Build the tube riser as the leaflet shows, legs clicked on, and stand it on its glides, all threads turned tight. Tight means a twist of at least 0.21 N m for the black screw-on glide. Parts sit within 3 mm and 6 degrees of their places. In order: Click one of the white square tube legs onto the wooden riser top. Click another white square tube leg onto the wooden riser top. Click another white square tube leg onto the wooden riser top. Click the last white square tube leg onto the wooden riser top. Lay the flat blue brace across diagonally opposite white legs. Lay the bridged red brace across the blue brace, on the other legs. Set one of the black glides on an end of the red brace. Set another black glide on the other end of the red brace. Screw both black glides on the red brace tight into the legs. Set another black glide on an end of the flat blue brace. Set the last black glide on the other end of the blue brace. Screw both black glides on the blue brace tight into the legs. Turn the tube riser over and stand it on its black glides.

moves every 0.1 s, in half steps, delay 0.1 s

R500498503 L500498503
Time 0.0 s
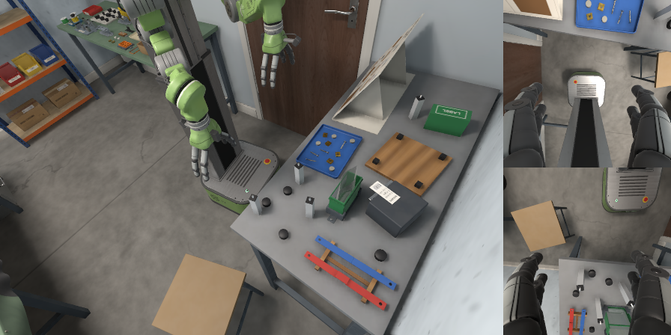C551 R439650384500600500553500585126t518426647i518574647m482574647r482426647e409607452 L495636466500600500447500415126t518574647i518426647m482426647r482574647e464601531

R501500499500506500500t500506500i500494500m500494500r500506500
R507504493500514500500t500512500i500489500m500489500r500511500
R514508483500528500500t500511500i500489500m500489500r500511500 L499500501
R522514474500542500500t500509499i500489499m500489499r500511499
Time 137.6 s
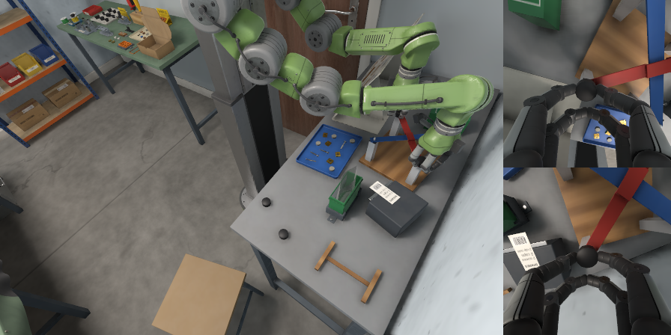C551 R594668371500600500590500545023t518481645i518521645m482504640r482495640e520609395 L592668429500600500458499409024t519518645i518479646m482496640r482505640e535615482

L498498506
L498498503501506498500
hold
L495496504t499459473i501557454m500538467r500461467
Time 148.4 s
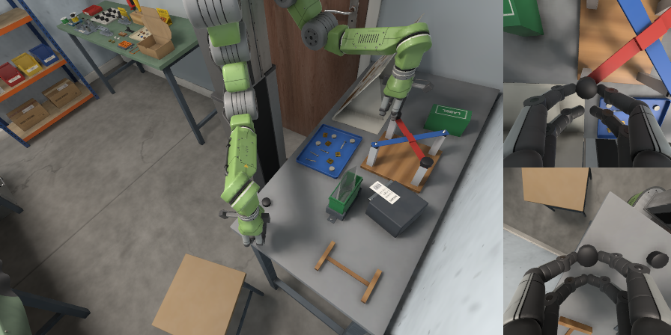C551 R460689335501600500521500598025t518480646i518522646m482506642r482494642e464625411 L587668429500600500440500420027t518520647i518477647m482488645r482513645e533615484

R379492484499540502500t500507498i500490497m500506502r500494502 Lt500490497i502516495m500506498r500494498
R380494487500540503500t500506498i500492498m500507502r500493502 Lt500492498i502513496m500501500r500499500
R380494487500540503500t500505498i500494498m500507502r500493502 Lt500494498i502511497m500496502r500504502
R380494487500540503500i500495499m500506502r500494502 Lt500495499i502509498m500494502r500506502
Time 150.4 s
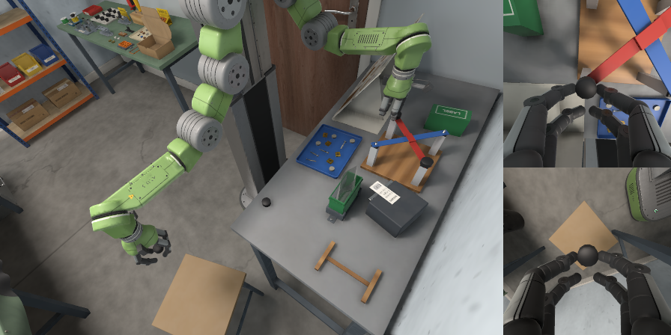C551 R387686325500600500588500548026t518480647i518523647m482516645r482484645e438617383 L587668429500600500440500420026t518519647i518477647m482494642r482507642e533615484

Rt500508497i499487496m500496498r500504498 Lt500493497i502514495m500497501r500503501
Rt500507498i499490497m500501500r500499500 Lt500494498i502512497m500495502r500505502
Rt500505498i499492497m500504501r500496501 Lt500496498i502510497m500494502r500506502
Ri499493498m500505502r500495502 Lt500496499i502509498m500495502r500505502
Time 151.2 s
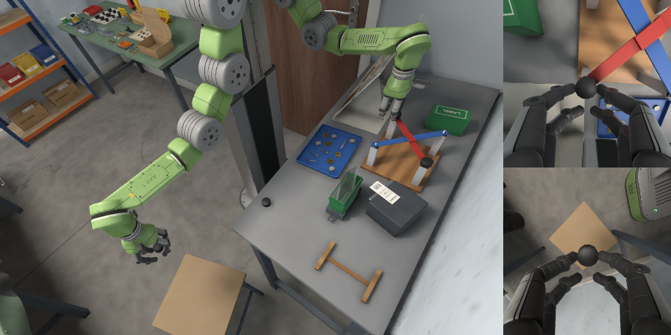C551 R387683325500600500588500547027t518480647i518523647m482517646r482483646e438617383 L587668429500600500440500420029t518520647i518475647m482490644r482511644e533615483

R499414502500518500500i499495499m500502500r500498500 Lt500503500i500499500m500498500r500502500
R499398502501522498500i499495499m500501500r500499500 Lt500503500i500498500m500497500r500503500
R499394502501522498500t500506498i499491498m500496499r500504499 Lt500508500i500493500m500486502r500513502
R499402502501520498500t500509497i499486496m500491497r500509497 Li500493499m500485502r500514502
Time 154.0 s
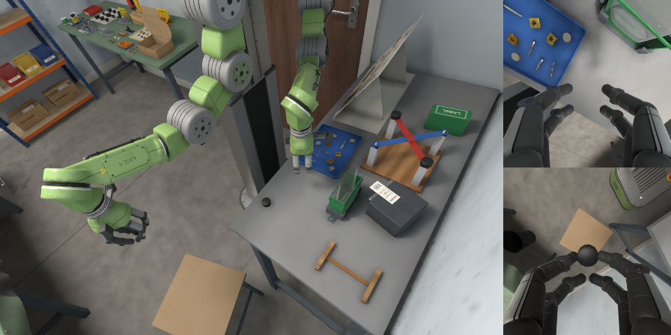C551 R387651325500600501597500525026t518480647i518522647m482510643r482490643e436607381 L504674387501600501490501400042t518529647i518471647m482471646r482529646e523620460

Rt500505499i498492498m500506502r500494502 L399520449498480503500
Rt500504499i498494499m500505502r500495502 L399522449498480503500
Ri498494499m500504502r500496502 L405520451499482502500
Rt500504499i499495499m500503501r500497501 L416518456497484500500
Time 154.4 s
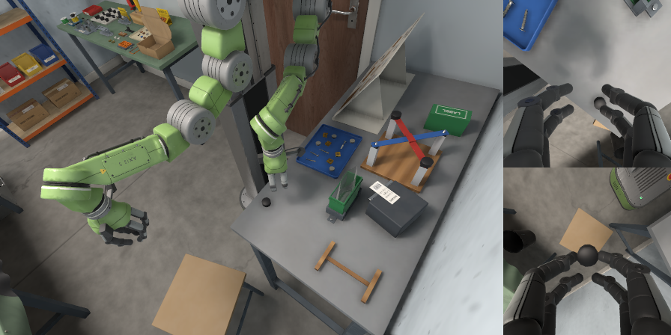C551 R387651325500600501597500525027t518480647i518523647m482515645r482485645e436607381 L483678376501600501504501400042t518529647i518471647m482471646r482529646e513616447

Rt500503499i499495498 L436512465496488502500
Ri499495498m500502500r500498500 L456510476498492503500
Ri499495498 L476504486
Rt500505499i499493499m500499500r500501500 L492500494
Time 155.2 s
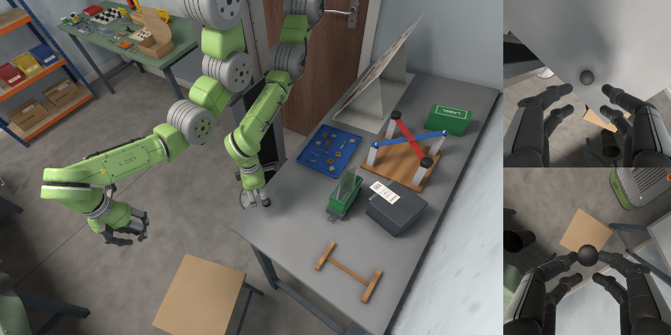C551 R387651325500600501597500525026t518480647i518523647m482514644r482487644e436607381 L468682367500600500514500401042t518529647i518471647m482471646r482529646e503608436

Rt500505499i499491498m500504502r500496502
Rt500504499i499492498m500506502r500494502 L502500504
Ri499494499m500505502r500495502 L504500505
Ri499494498m500504501r500496501
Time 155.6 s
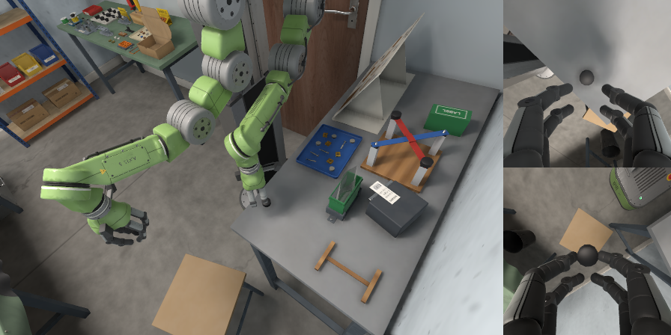C551 R387651325500600501597500525027t518480647i518523647m482513644r482487645e436607381 L468682367500600500514500401042t518529647i518471647m482471646r482529646e503609436

Rt500504499i499495499m500503501r500497501
Rt500503499i499495499m500503501r500497501 L502498501
Ri499495499
Ri499495499r500498500 L500504503
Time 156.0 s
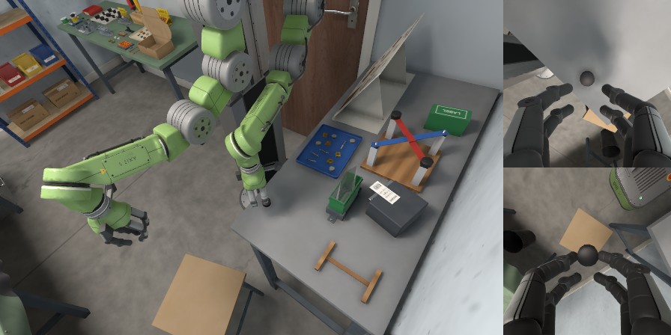C551 R387651325500600501597500525027t518480647i518523647m482518646r482482646e436607381 L468682367500600500514500401042t518529647i518471647m482471646r482529646e503609436

Ri499495499 L500512503
Ri499495499 L499524502
Rt500505498i499493498m500498499r500502499 L499534502
Rt500506498i499490497m500496499r500505499 L499542502
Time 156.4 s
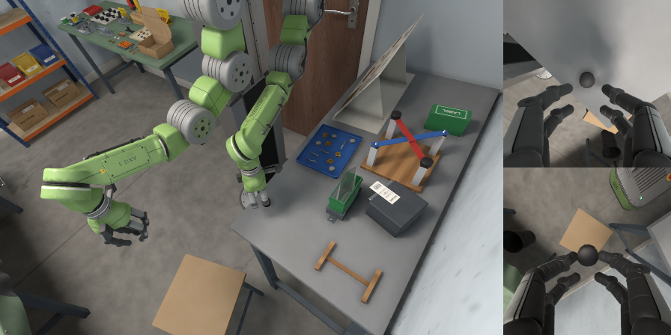C551 R387651325500600501597500525027t518480647i518523647m482519646r482481646e436607381 L468686367500600500514500401042t518529647i518471647m482471646r482529646e503609435

Rt500507497i499489496m500494498r500506498 L499544502
Rt500509497i499485495m500492497r500508497 L499540502
Rt500508497i499487496m500495498r500505498 L500532503
Rt500508498i499488497m500498500r500502500 L502520504
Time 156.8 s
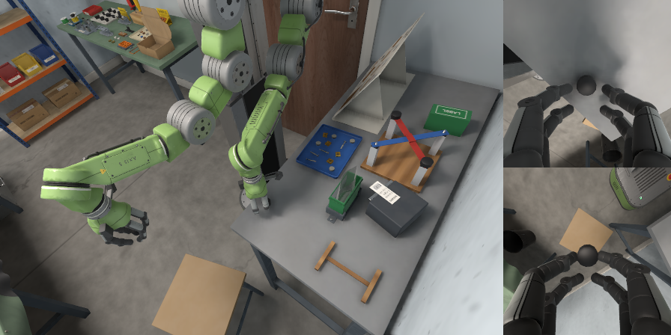C551 R387651325500600501597500525026t518480647i518522647m482512644r482488644e436607381 L468695367500600501514501401042t518529647i518471647m482471646r482529646e501607432

Rt500507498i499490497m500502501r500498501 L502510504
Rt500506498i499491497m500503501r500497501
Rt500505498i499492498m500504501r500496501
Ri499494498m500504501r500496501
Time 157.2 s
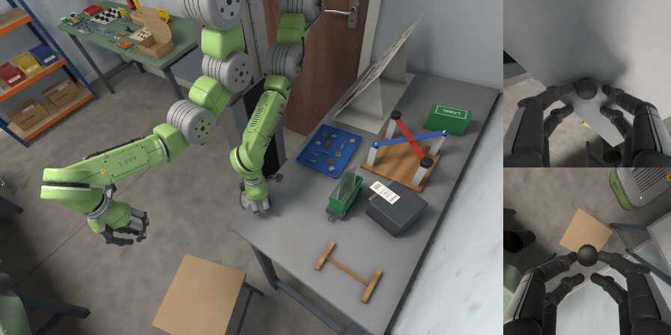C551 R387651325500600501597500525026t518480647i518522647m482513644r482487644e436607381 L468697367500600500514500401042t518529647i518471647m482471646r482529646e501606431

Rt500504499i499494499m500504501r500496501
Rt500507498i499490498m500498500r500502500 Lt500497500i500503500m500502500r500497500
Rt500511496i499484495m500492497r500508497 Lt500494500i500505500m500505500r500495500
Rt500514495i499480493m500488495r500512495 Li500505500
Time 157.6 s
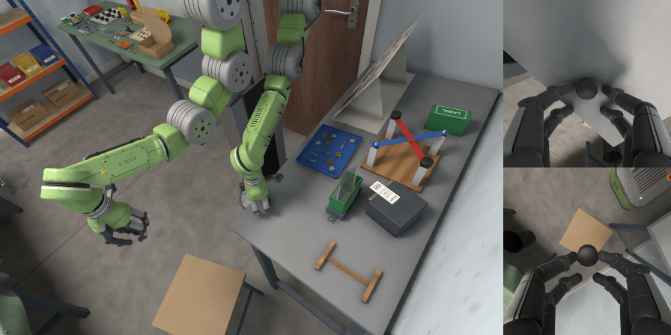C551 R387651325500600501597500525026t518480647i518523647m482515645r482485645e436607381 L468697367500600500514500401039t518527647i518472647m482472646r482528646e501606432

Rt500511496i499483494m500493497r500507497 Lt500494500i500505500m500504500r500495500
Rt500508498i499487496m500501501r500499501 Lt500495500i500505500m500504500r500495500
Rt500507498i499490497m500506503r500494503 Li500505500m500504500r500495500
Rt500505499i498492498m500507503r500493503 L500496503t500491497i500513496m500511497r500489497
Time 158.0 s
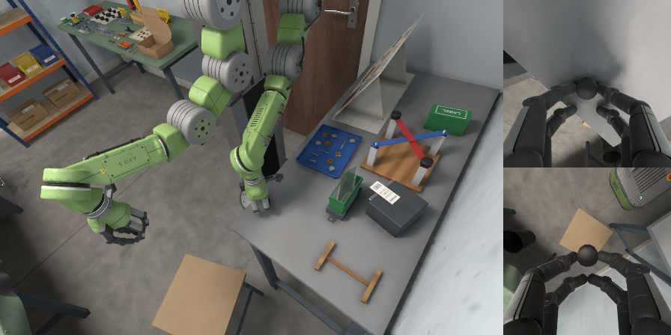C551 R387651325500600501597500525026t518480647i518522647m482510643r482491643e436607381 L468697367500600500514500401028t518521647i518477647m482478646r482521646e501606432

Ri498493498m500507502r500493502 L503486502498498499500t500476488i500535483m500532484r500468484
Rt500504499i498494499r500495502 L505472503498494499500t500466481i500546471m500542473r500459473
Ri498495499m500504501r500496501 L516456509500482500500t500473486i500538479m500526485r500475485
R503498502497500500500t500504499i499495499m500503501r500497501 L528444515500470500500t500481491i500530486m500510495r500490495
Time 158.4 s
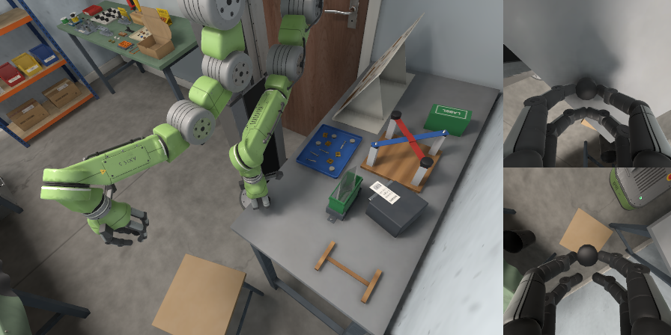C551 R387651325500600501597500525027t518479647i518523647m482516645r482484646e436607381 L469692368500600500519500402024t518518646i518478646m482495639r482504639e503609435

R514498500496494502500i499495499m500503501 L550438523500452500500t500486494i500524490m500504499r500496499
R528500498495484504500t500503499i499496499 L565438529500440500500t500488495i500521492m500501500r500499500
R552506492494470508500i499495498r500499500 L582446533500430500500t500489496i500519493m500500501r500500501
R574510486492458511500t500504499i499495498 L592454536501424498500i500518493
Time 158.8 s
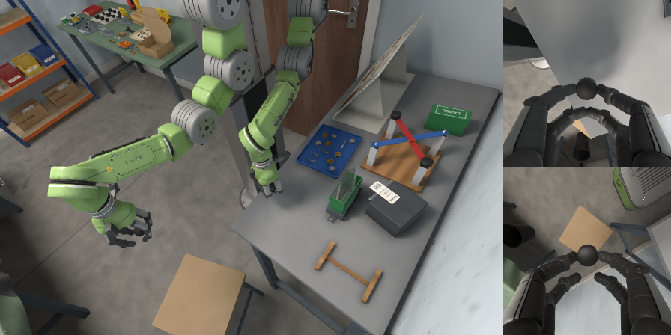C551 R390651324498600498595502532027t518479647i518523648m482518646r482482646e438608382 L479681372500600499550499413025t518520646i518478646m482493641r482506641e509615442

R596514482492446511500t500505498i499493498m500498499r500501499 L598460537503422500500t500487495i500519492m500502499r500498499
R608518478492436511500t500508497i499489497m500494498r500505498 L601464537503422500500t500487496i500519493
R614520480493432510500t500510497i499486496m500491497r500508497 L602468535501422498500t500488496i500517494m500501500r500499499
R614516480493434510500t500512496i499482494m500490496r500511496 L601470534501422498500
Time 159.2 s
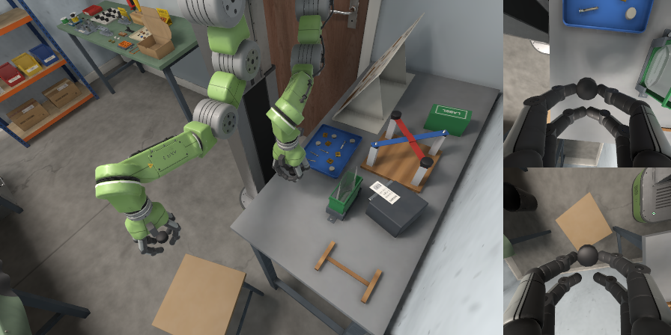C551 R413655319492599490570513570026t518480647i518523647m482514644r482486644e453615391 L501672380499600499591500458025t518520646i518479646m482493641r482506641e521621454

R614514480496434509500i499482494m500492497 L602472532501422498500t500488496i500516494
R616512481498432510500t500509497i499485496m500498500r500502500 L605472532501422498500t500489496i500515495m500499500r500501500
R616508484499434509500t500507498i499489497m500504502r500496502 L605474532501422498500t500490496
R617506487497434508500t500506498i499491498m500507503r500493503 L605476532503422500500t500490497i500514496m500498501r500502501
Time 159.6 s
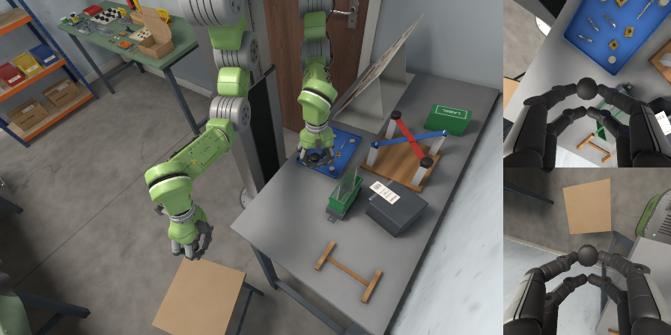C551 R434658315490598484534518592026t518480647i518522647m482508643r482492642e459617396 L520667385500600499600500504026t518520646i518479646m482492642r482507641e526623460

R616504491497434508500t500505498i499492498m500507502r500493502 L606476530501422498500t500489496i500515495m500501500r500500501
R617504494497432508500t500504499i498493498m500506502r500494502 L607476529501422498500t500486495i500519493m500504499r500497499
R617500497498432506500i498494498m500504501 L607478529501422498500t500487495i500518493m500504498
R616498501498434506500t500504499i498494498m500503501r500497501 L608480527501422498500t500488496i500517494m500501499r500498499
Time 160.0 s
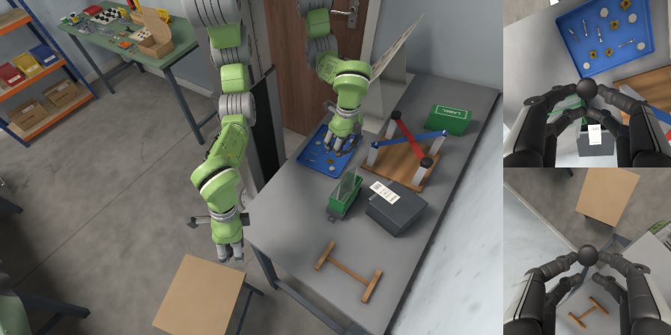C551 R458659312493597479486520597027t518480647i518523647m482516645r482485645e464618400 L541662391499600499583501556025t518520646i518479646m482493642r482507642e532623464

R616496506498434506500i498494498m500501500r500499500 L608482527501424498500t500490496i500514495m500498500r500502500
R615494510498434503500t500505498i498493498 L606480526501424498500t500491497i500513496m500496501r500503501
R615492517499434502500t500507498i498491498m500497499r500503499e512488504 L606480526501424498500i500512496
R613490523499434502500t500508497i498488496m500495498r500505498 L606482526501424498500t500488496i500517495m500502500r500498500
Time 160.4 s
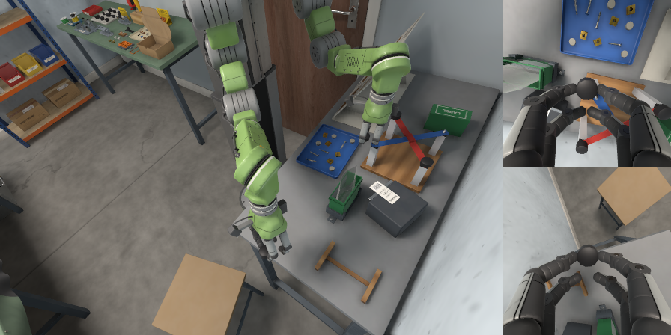C551 R482658313499597476443519580027t518480647i518523647m482517646r482483645e467618401 L563658396500600500542501591026t518520646i518478646m482491642r482509642e537622465

R611490529499432502500t500511496i498485495m500492497r500508497 L608482524501424498500t500486495i500520493m500506498r500494498
R610490535499432502500t500510497i498485496m500494498r500506498 L606486523501424498500t500485494i500521492m500508497r500493497
R608488541500432503500t500509497i498487496m500498499r500502499 L607486521500424497500t500486495i500520492m500504498r500496498
R605486549500434503500t500507498i498489497m500502501r500498501 L607488521500424497500t500489496i500516494m500499500r500501500
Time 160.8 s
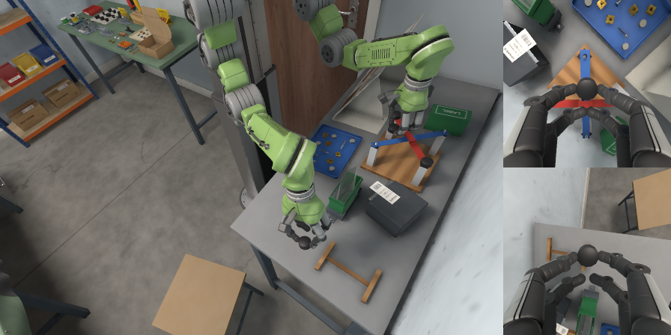C551 R506657319508597477412517544026t518480647i518522647m482510643r482490643e469616401 L585655401500600500489500599025t518520646i518479646m482493641r482506641e545620462

R601486558500434503500t500506498i498491498m500504502r500496502 L607490521498424499500t500491497i500513495m500496501r500504501
R596486565500432503500t500505498i498492498m500505502r500495502 L607496521500424500500t500492498i500511497m500495502r500505502
R590488573500432503500t500504499i498494499m500505502r500495502 L601506520501426498500t500491497i500513496m500497501r500503501
R584488579500434503500i498494498m500504501r500496501 L591516517500432497500t500488496i500517494m500503499r500497499
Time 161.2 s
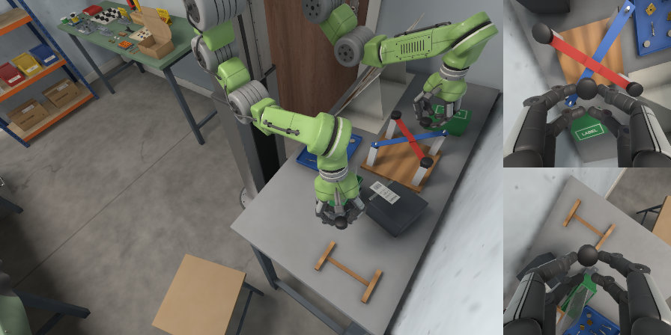C551 R529654333515598483401514492027t518480647i518523647m482515645r482486645e473614402 L610655405499600500434499575026t518520647i518478646m482489643r482510643e560618456

R580492585501434506500t500504499i498494499m500503501r500497501 L571524513500444497500
R573492591500434507500i498494498 L550528508500458497500t500486495i500520493m500506498r500494498
R567494596500434507500t500505499i498492498m500499500r500501500 L527524504500474497500i500518494m500503499r500497499
R560494599500432507500t500506498i498491497m500498499r500502499 L509518504500488497500t500488496i500516495m500500501r500500501
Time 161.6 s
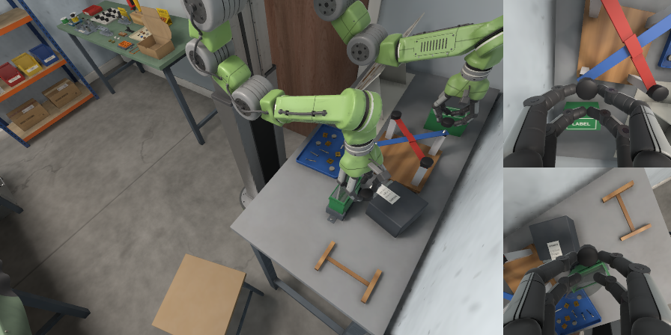C551 R543653349516598489412509453027t518480647i518523647m482517646r482483646e476612403 L622660407500600501414499551025t518520646i518478646m482493641r482507641e565618455

R555498602500434507500i498491497 L500508503t500491498i500513497m500497502r500503502
R550500606499434509500i498492498r500501500 L497502500498500499500t500493498i500510497m500494502r500506502
R546504608499434509500t500505498i498493498m500501500r500499500 Lt500494498i500509498m500493502r500507502
R542508608499434512500t500506498i498491498m500499500r500501500 Lt500495498i500507498m500493502r500507502
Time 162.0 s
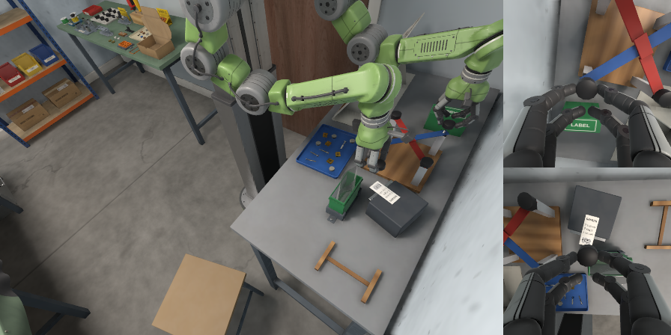C551 R555653370513599495443503418026t518480647i518523647m482515645r482485645e479610406 L622662407500600500412500548026t518520647i518478647m482489643r482510643e566618456

R536518606501434513500t500507498i498490498m500498500 Lt500496499i500506499m500494502r500506502
R528524600501438513500t500509497i498487496m500495498r500505498 Lt500495499i500507498m500497501r500503501
R519530581502450511500i498486496m500495498r500505498 Lt500492498i500512497m500503499r500497499
R512530560502462511500t500507498i498489497m500499500r500502500 Lt500490496i500515495m500507497r500493497
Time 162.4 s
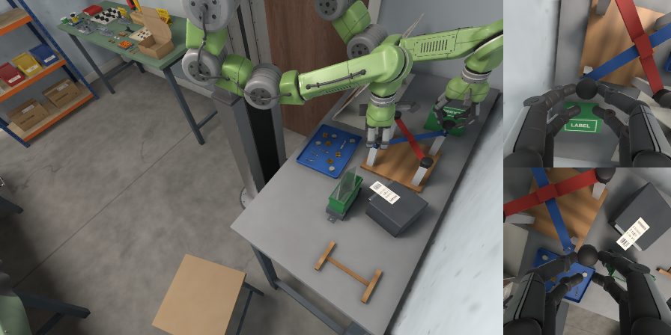C551 R562657392505600498485499401026t518480647i518522647m482513644r482487644e484608408 L623662407500600500413500548027t518520647i518477647m482483645r482516645e566618456

R506526533503478507500t500506498i498491497m500503501r500498501 Lt500491497i500514496m500506498r500494498
R503518517502490504500t500505499i498493498m500505502r500495502 Lt500493498i500511497m500501500r500499500
R498510506i498494498m500505501 Lt500494499i500509498m500497502r500503502
Rt500504499i498494498m500504501r500496501 Lt500495499i500507498m500495502r500505502
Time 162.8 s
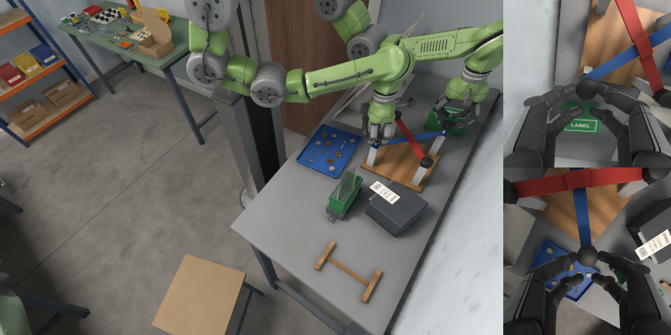C551 R563662398499600500499500400026t518480647i518523647m482515645r482486645e487608410 L623662407500600500413500548026t518520647i518478647m482488643r482511643e566618456

R498498499501500498500i499495499m500503501r500497501 Lt500496499i500506499m500495502r500505502
R498498499t500503499i499495499 Li500505498m500495501r500504501
Rt500504498i499494498r500499500 Li500505499r500504501
Ri499493499m500499500 Lt500497499i500505499
